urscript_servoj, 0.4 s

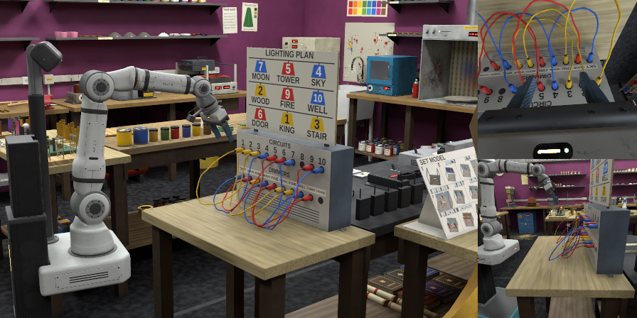R joints -5 0 99 6 52 -12, 579 62 1171, 48 13 -87, -25 97 0, 70. Torso joints 416. Base. Camera -300 -2013 1587, 40 89 -22, 91 -41 0
servoj([-0.0813, 0.0084, 1.7196, 0.1113, 0.9023, -0.2165])
rq_move(92)
set_torso([0.416])
set_base([0.000, 0.000, 0.0000])

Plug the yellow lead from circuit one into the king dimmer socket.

servoj([0.1060, -0.0477, 1.6981, 0.1537, 1.1291, -0.3975])
rq_move(52)
